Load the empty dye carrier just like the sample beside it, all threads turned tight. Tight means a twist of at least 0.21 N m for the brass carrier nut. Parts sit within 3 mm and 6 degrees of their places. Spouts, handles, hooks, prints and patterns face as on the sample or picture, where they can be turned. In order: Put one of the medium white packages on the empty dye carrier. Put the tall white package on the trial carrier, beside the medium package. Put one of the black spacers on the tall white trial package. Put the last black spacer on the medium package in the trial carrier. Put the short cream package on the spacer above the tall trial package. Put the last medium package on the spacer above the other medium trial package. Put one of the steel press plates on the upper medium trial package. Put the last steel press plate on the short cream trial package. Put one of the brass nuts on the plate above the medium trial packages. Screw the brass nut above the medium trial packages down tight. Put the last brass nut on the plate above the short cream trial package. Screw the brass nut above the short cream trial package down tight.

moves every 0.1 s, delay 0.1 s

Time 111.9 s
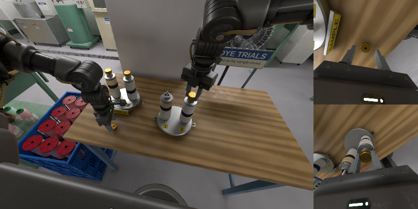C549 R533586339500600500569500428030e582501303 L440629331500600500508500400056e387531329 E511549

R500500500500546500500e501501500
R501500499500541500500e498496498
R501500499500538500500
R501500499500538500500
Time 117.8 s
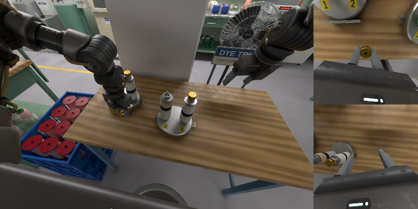C549 R573571344497594534600500507074e615489276 L458610335500600500593500462030e402516332 E511549

L521480504500461500500e518484499
L520481504500462500500
L520481503500462500500
L519481503500462500500
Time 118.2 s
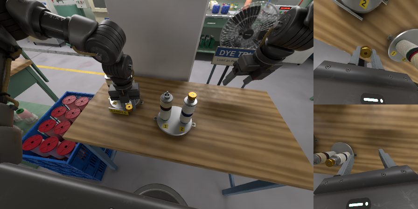C549 R573571344497594534600500507074e615489276 L467602337500600500599500516030e410510331 E511549

L519481504500461500500
L520481504500462500500e519483495
L520480503500461500500e521478492
L520480503500461500500e520481493
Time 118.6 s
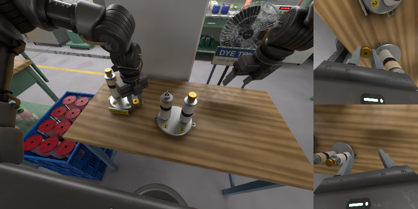C549 R573571344497594534600500507074e615489276 L475594338500600500576500565030e417505331 E511549

L521480503500461500500
L521481504500462500500
L521480505500462500500e520484492
L521480504500462500500e522482490
